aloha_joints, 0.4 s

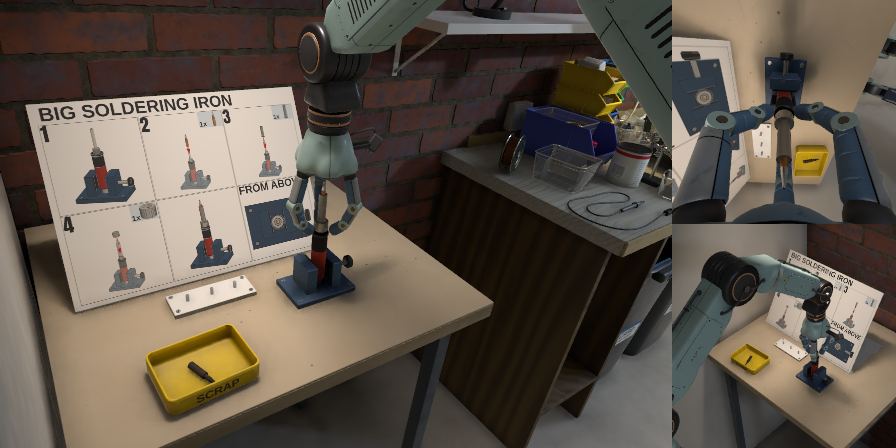R joints -6 36 84 -1 52 -154, 551 60 125, 0 0 -100, -95 32 0, 28, tips 0 -22 146, 19 12 146, -19 11 147. Torso joints 271. Base. Camera -31 351 491, 76 -42 -49, -43 -90 9
[-0.108, 0.623, 1.473, -0.025, 0.906, -2.694, 0.20, 0.000, -0.022, 0.146, 0.019, 0.012, 0.146, -0.019, 0.011, 0.147, 0.271, 0.000, 0.000, 0.000]

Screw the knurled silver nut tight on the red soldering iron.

[-0.108, 0.624, 1.473, -0.026, 0.905, -2.796, 0.19, 0.000, -0.020, 0.147, 0.018, 0.011, 0.147, -0.017, 0.010, 0.147, 0.271, 0.000, 0.000, 0.000]
